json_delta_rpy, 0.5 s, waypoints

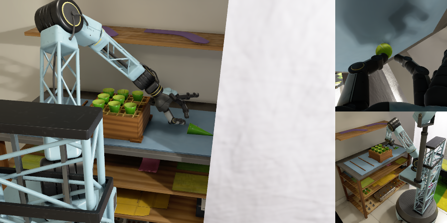R 691 -314 83, 18 -67 -72, 81 -32 49, 14, tips 0 -20 176, 30 125 157, 0 18 178, -30 125 157. Base. Camera -720 -345 781, 90 7 -43, 9 -99 4

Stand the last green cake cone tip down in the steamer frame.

{"arm": {"position": {"x": 8.9, "y": -32.8, "z": -32.8}, "rotation": {"roll": -3.7, "pitch": 1.2, "yaw": -0.2}, "grip": 0.10, "thumb": {"thumb_x": 0.0, "thumb_y": -0.8, "thumb_z": 0.0}, "index": {"index_x": 0.0, "index_y": 0.1, "index_z": -0.1}, "middle": {"middle_x": 0.0, "middle_y": 0.5, "middle_z": 0.1}, "ring": {"ring_x": 0.0, "ring_y": 0.2, "ring_z": 0.4}}, "base": {"forward": 0.1, "left": 0.0, "turn_left": 0.0}}
